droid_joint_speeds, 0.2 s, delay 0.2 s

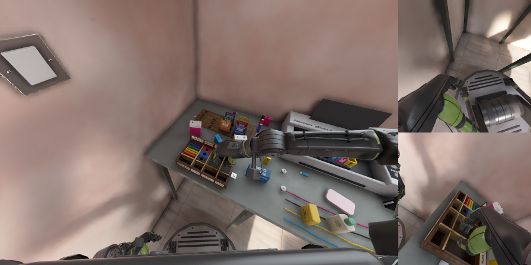R joints 92 58 -113 130 61 -34 24, 366 -105 857, 4 7 -100, 50 86 8, 14, tips 15 32 124, 24 61 125, 6 61 125, -10 41 62, -22 39 56. L joints -44 12 5 107 42 -55 7, 109 187 556, -40 -54 -74, -85 -8 52, 96, tips 15 12 123, 21 -106 124, 4 -106 125, -13 -107 122, -28 -104 102. Torso joints 375. Base. Head -2 48. Camera 98 -3 1342, 67 -2 -74, -3 -100 0

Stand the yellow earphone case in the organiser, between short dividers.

[-0.01, -0.02, -0.01, 0.00, -0.05, 0.01, 0.04, 0.86, 0.000, 0.000, 0.000, 0.000, 0.000, 0.000, 0.000, 0.000, 0.000, 0.000, 0.000, 0.000, 0.000, 0.000, 0.000, 0.01, 0.00, -0.01, -0.03, 0.00, 0.02, -0.01, 0.00, 0.000, 0.000, 0.000, 0.000, 0.000, 0.000, 0.000, 0.000, 0.000, 0.000, 0.000, 0.000, 0.000, 0.000, 0.000, 0.031, 0.000, 0.000, 0.00, 0.00, 0.00]
